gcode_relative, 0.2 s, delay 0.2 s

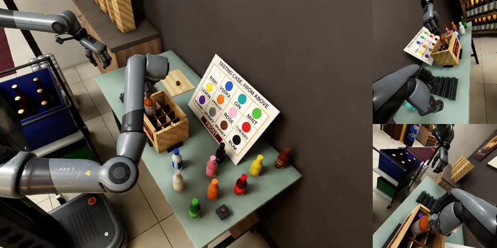R 577 -23 250, 1 3 -100, 8 100 3, 11, tips 17 31 123, 24 58 125, 6 59 125, -13 42 57. L 501 303 224, 0 0 -100, -67 75 0, 34, tips 17 -21 123, 26 -72 124, 6 -72 124, -13 -40 66. Base. Camera 314 -704 911, 35 53 -77, 83 -56 -1

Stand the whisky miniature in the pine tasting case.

T1 G91 G1 X-5.7 Y-2.1 Z-3.9 A0.0 B0.0 C0.0 S0.0
T2 G91 G1 X0.0 Y0.0 Z0.0 A0.0 B0.0 C0.0 S34.6
